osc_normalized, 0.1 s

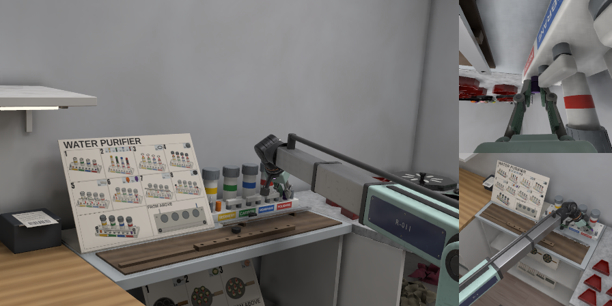R 915 -362 57, 23 -62 -75, 94 34 1, 16. Base. Camera -327 943 495, 75 -63 -17, -64 -77 6

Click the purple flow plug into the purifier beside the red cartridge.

[0.000, 0.000, 0.000, 0.000, 0.000, 0.000, 1.00, 0.000, 0.000, 0.000]
